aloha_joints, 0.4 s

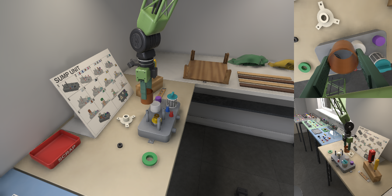R joints 1 43 108 0 29 -23, 828 -11 148, -1 0 -100, 37 -93 0, 57. Torso joints 761. Camera 386 480 546, 56 -63 -53, -75 -66 -2
[0.014, 0.757, 1.883, 0.005, 0.507, -0.395, 0.55, 0.761]

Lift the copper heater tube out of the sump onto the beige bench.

[0.047, 0.872, 1.669, 0.002, 0.598, -0.424, 0.46, 0.761]
